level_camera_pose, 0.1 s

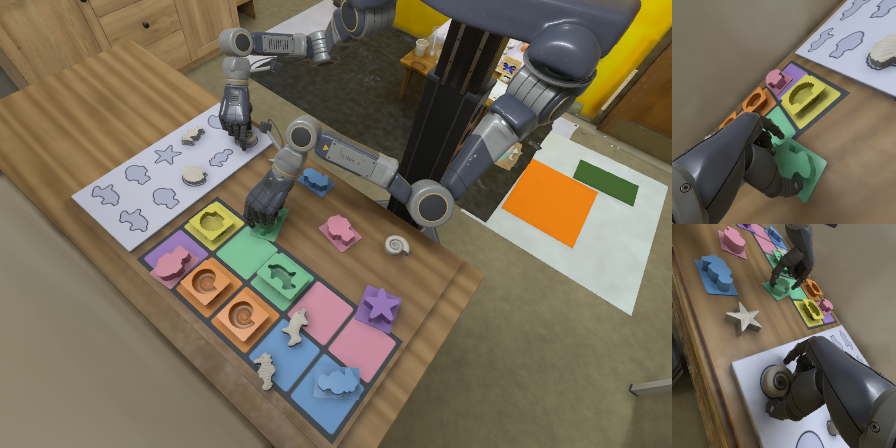R -208 743 753, 0 100 0, -4 0 -100, 43, tips 15 7 124, 15 86 125, 6 44 74, -10 40 66, -22 41 58. L -125 740 489, 0 100 0, 72 0 69, 45, tips 15 -6 124, 15 -88 125, 6 -43 74, -10 -40 66, -21 -40 59. Base. Camera 783, 5 84 53, 100 -6 0
R448686438500600500496500400043t500500500i500500500m500500500r500500500l500500500 L469685372500600500572500569045t500500500i500500500m500500500r500500500l500500500 B500500500

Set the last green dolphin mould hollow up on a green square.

Rl501499501 L469687372500600500572500569037t500492500i500508500
